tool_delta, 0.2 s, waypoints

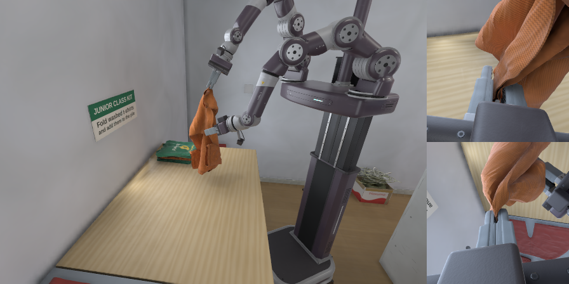R -11 141 931, -43 88 -18, 90 42 -13, 3. L -14 345 899, -75 45 49, 55 1 84, 16. Base. Camera 647, 1 40 91, 100 -2 0

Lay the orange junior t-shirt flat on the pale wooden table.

R500500500500500500498 L500500500 B500500500
